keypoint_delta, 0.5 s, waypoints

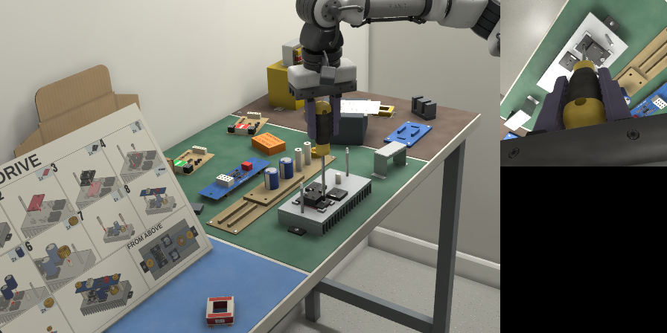R 96 500 1093, 0 100 1, -97 0 -25, 31. Base. Camera 697, -3 46 89, 100 7 0

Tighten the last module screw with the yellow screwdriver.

R498503502478500456521500543
